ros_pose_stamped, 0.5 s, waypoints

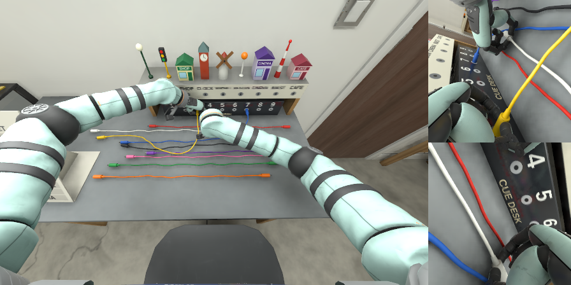R 549 -71 -1, -6 -42 -91, 99 -15 1, 2, tips 15 27 90, 16 47 91, 5 36 55. L 640 75 33, 40 3 -92, -8 100 0, 3, tips 18 -28 89, 15 -48 93, 5 -38 52. Base. Head 0 46. Camera 166 0 502, 55 0 -83, 0 -100 0
right_pose: {position: {x: 0.5486, y: -0.0709, z: -0.0007}, orientation: {x: 0.742, y: 0.635, z: -0.161, w: 0.143}}
right_gripper: {position: 0.0020}
right_thumb: {thumb_x: 0.0148, thumb_y: 0.0270, thumb_z: 0.0896}
right_index: {index_x: 0.0156, index_y: 0.0469, index_z: 0.0908}
right_middle: {middle_x: 0.0055, middle_y: 0.0364, middle_z: 0.0552}
left_pose: {position: {x: 0.6399, y: 0.0754, z: 0.0334}, orientation: {x: -0.041, y: 0.978, z: 0.007, w: 0.203}}
left_gripper: {position: 0.0026}
left_thumb: {thumb_x: 0.0183, thumb_y: -0.0280, thumb_z: 0.0889}
left_index: {index_x: 0.0153, index_y: -0.0482, index_z: 0.0928}
left_middle: {middle_x: 0.0055, middle_y: -0.0381, middle_z: 0.0524}
base: {forward: 0.0000, left: 0.0000, turn_left: 0.000}
head: {pan: 0.003, tilt: 0.798}

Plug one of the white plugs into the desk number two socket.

right_pose: {position: {x: 0.5503, y: -0.0681, z: 0.0239}, orientation: {x: 0.729, y: 0.650, z: -0.160, w: 0.145}}
right_gripper: {position: 0.0000}
right_thumb: {thumb_x: 0.0165, thumb_y: 0.0412, thumb_z: 0.0825}
right_index: {index_x: 0.0187, index_y: 0.0330, index_z: 0.0823}
right_middle: {middle_x: 0.0055, middle_y: 0.0375, middle_z: 0.0531}
left_pose: {position: {x: 0.6361, y: 0.0779, z: 0.0436}, orientation: {x: -0.043, y: 0.978, z: 0.007, w: 0.202}}
left_gripper: {position: 0.0149}
left_thumb: {thumb_x: 0.0163, thumb_y: -0.0180, thumb_z: 0.0904}
left_index: {index_x: 0.0133, index_y: -0.0598, index_z: 0.0916}
left_middle: {middle_x: 0.0055, middle_y: -0.0376, middle_z: 0.0559}
head: {pan: 0.005, tilt: 0.796}
